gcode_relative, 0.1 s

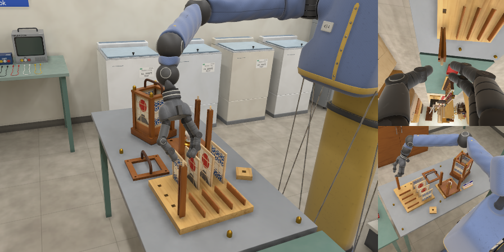R 928 125 1087, 2 50 -87, -100 2 -1, 38, tips 0 -31 176, 15 30 178, -15 29 178. Base. Camera 1362 958 1620, -43 -80 -42, -89 46 4

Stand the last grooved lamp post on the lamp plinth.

G91 G1 X-0.1 Y-0.3 Z-5.2 A0.0 B0.0 C0.0 S37.5
